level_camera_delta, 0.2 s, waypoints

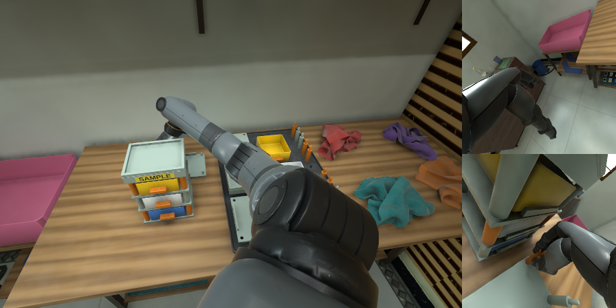R -240 587 578, -3 100 0, -79 -3 -61, 8, tips 16 33 123, 24 57 124, 6 60 124, -14 43 56. L -461 411 -133, 0 100 0, 87 0 -49, 96, tips 17 13 122, 29 -106 123, 6 -107 125, -18 -107 121. Base. Head -61 42. Camera 655, 0 67 74, 100 0 0

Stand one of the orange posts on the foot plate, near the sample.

R500499500500500500501t500500500i500501500m500502500r500500500 L500500500 B500500500
